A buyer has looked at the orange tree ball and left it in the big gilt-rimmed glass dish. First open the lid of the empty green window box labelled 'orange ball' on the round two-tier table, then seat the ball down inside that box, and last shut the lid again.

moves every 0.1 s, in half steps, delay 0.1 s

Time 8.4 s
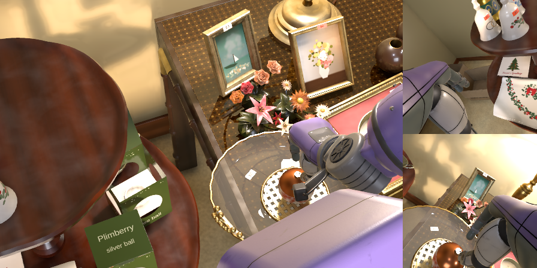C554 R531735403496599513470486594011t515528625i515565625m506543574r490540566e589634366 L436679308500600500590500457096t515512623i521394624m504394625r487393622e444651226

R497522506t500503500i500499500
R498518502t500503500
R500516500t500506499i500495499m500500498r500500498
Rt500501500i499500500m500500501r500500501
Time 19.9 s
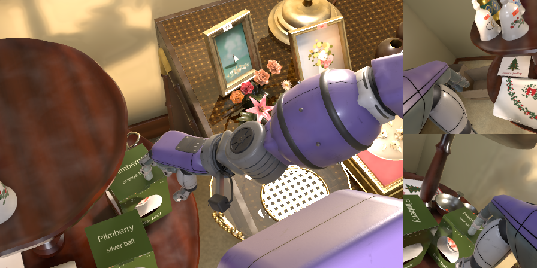C554 R475730393472596504421474555027t515518625i515576625m507543574r490540566e568646373 L436679308500600500590500457096t515512623i521394624m504394625r487393622e444651226

R506464501500500500500t500498500i499503500e509466493
R514450498t500495500i500505500e521460490
R529448489t500498500i500502500e534460487
R551454475t500493500i500506500e558460482
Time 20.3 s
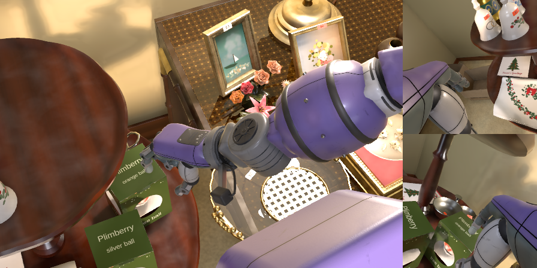C554 R477722393471596504421474555032t515515625i515579625m507543574r490540566e572638371 L436679308500600500590500457096t515512623i521394624m504394625r487393622e444651226

R569464461t500498500i500502500e571468477
R573472455t500493500i500507500e571470473
R569476457t500498500i500501500e561464470
R556482468t500493500i500507500
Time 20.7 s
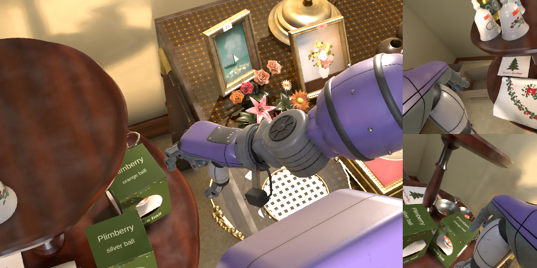C554 R492714384471596504421474555040t515509625i515585625m507543574r490540566e587632366 L436679308500600500590500457096t515512623i521394624m504394625r487393622e444651226

R539488478t500489500i500510500
R521496490t500484500i500512501
R508500497t500486499i500512499
hold
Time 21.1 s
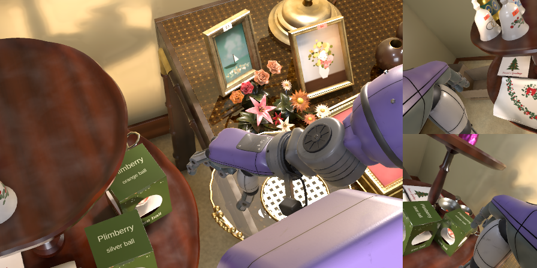C554 R497713381471596504421474555059t514496625i515597626m507543574r490540566e591629363 L436679308500600500590500457096t515512623i521394624m504394625r487393622e444651226

hold
Ri500504499
hold
hold
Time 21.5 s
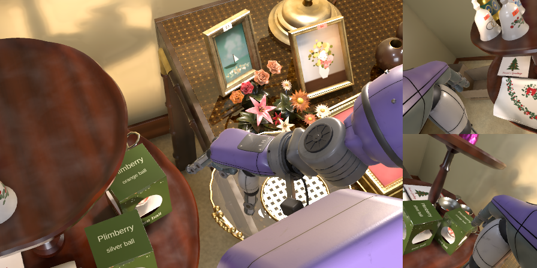C554 R497713381472596504421474555065t514491624i515599626m507543574r490540566e591629363 L436679308500600500590500457096t515512623i521394624m504394625r487393622e444651226

hold
hold
hold
hold
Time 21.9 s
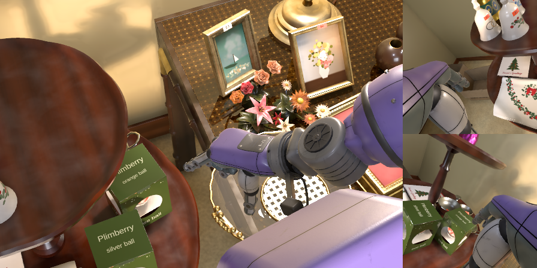C554 R497713381472596504421474555067t514491624i515602625m507543574r490540566e591629363 L436679308500600500590500457096t515512623i521394624m504394625r487393622e444651226

hold
hold
hold
hold
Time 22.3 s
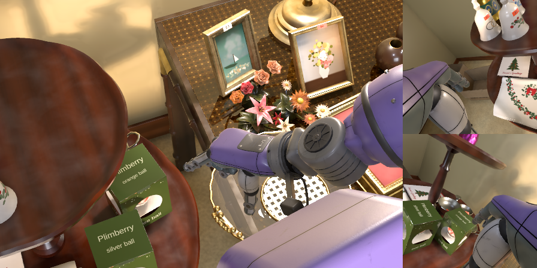C554 R497713381472596504421474555067t514491624i515602625m507543574r490540566e591629363 L436679308500600500590500457096t515512623i521394624m504394625r487393622e444651226

done
